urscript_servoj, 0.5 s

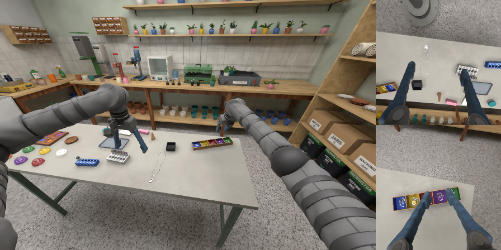R joints 76 2 -56 35 73 -82 -152, 822 -74 129, 45 13 -88, 38 -92 6, 40. L joints 89 66 -78 110 137 -125 88, 475 360 210, 0 0 -100, 0 100 0, 124. Camera 107 17 625, 81 16 -56, 19 -98 0
servoj([1.3349, 0.0421, -0.9697, 0.6127, 1.2733, -1.4378, -2.6594]) # right
rq_move(173) # right
servoj([1.5498, 1.1518, -1.3654, 1.9119, 2.3885, -2.1781, 1.5276]) # left
rq_move(0) # left

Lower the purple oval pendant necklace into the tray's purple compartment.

servoj([1.3520, 0.0258, -0.9795, 0.5937, 1.2643, -1.4643, -2.6440]) # right
servoj([1.5494, 1.1524, -1.3648, 1.9120, 2.3880, -2.1771, 1.5266]) # left
